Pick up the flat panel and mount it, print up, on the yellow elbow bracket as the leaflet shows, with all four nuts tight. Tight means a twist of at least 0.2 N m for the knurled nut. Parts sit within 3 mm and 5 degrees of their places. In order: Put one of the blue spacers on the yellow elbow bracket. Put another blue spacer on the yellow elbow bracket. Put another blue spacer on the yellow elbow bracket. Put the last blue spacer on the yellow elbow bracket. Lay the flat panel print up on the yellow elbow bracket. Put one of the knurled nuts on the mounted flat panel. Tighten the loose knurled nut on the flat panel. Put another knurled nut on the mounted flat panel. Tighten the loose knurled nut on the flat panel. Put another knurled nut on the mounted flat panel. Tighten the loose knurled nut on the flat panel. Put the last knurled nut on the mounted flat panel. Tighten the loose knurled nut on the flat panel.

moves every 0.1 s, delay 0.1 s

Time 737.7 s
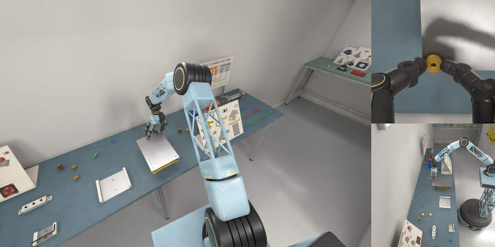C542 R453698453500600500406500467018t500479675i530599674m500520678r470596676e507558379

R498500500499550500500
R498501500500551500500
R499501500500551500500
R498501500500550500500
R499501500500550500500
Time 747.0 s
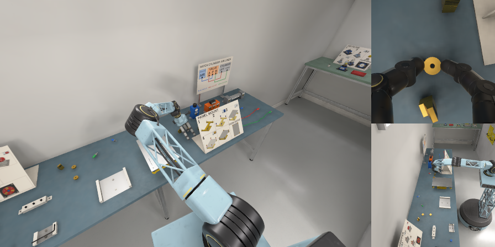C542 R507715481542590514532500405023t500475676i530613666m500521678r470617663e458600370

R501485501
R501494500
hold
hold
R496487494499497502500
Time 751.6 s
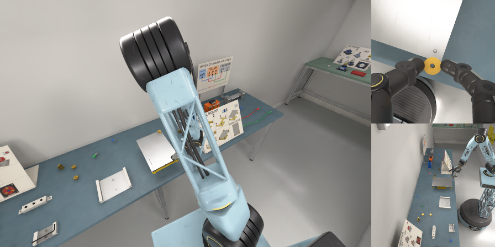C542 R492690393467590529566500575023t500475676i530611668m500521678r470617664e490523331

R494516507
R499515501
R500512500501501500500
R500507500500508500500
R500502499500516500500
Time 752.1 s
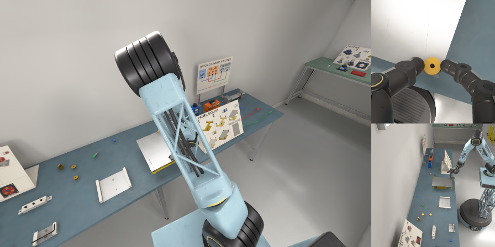C542 R489697397467590529567500574022t500475676i530611668m500520678r470617664e483530337

R500501498500523500500t500505498i500499501m500495499r500499501
R499500499501526499500t500506498i500497502r500498501
R499499499501527499500i500496502m500494498r500497502
R499499499500524499500t500506498i500496502m500493498r500496503
R500498500500515499500t500507498i500494503m500492498r500492505
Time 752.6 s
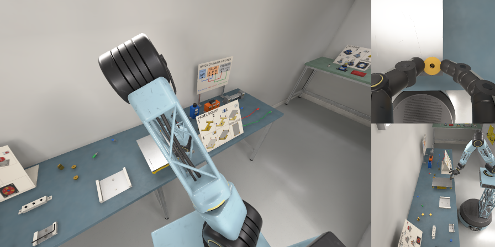C542 R489697397482590540592501540021t500475676i530607670m500520678r470614666e476529328

R500497501i500492504r500492505
Ri500492504r500494504
Ri500493504r500493504
hold
hold
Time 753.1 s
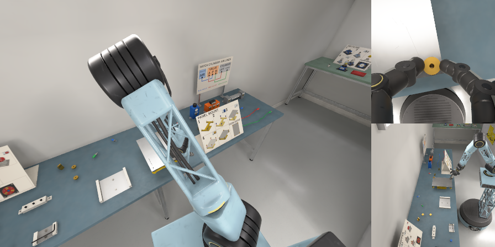C542 R488697397486590541595500532020t500475676i530598675m500519678r470605672e475529326

R500498500498508499500t500510497m500489496r500497502
R500499500495517499500i500499500r500497501
R500499501494521499500i500499500
R500499501493521499500m500488496
R500500501493521499500m500489496r500497501
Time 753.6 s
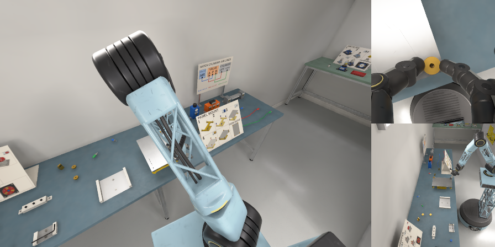C542 R488697397496593537600500510020t500475676i530595676m500519678r470598675e482526328

R500500502493521500500r500496501
R500499502494520501500
R500499501494520501500
R500499501493519501500
R500499502492522502500
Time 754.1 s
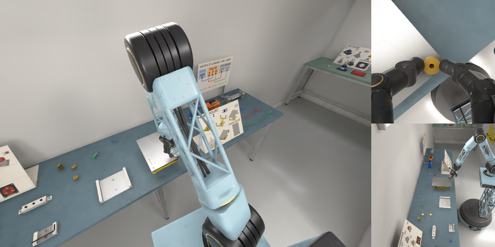C542 R488697397506596527597500476020t500475676i530595676m500518678r470594676e492524334

R501499502492527504500
R501499502492530505500
R501499502492528506500
R501499502493525506500e531503520
R501499501494524506500
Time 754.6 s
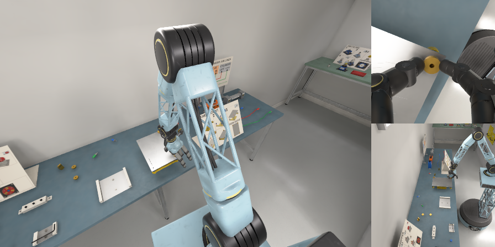C542 R488697397508599508573500432020t500476676i530595676m500519678r470594676e508525346

R501499501495523506500
R501499501496522506500
R501499501498514504500
R501499500499506502500
R500499500500501501500
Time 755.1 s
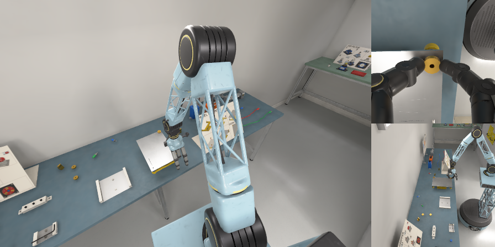C542 R488697398501600500546500411020t500476676i530595676m500519678r470594676e517526351

hold
Rt500508497m500491496
Rt500503499m500496499
Rt500499500m500500501
Rm500501500
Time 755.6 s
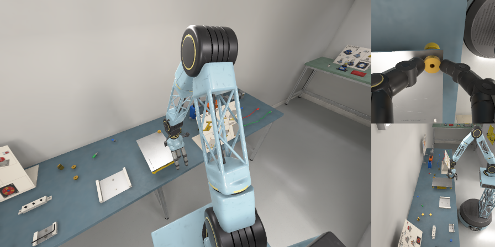C542 R488697398500600500545500411021t500475676i530595676m500520678r470594676e519526352

Rt500499500
Rt500499500m500501499
Rt500497500i500504498m500503500r500504498
Rt500493500i500511494m500508500r500511495
Rt500493500i500519489m500508500r500519490
Rt500496500i500520488r500516491
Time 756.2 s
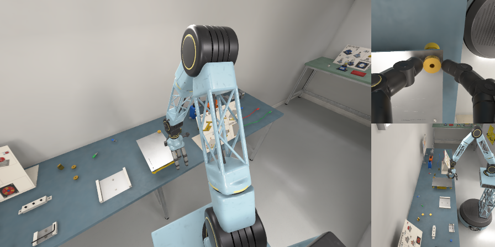C542 R488697398500600500545500411029t500471676i530599674m500524679r470598674e519526352

Rt500499500i500517489r500517488
Ri500511492r500512491
Rt500501500i500506495r500509493e504501502
Rr500505496
R501499500e507500502
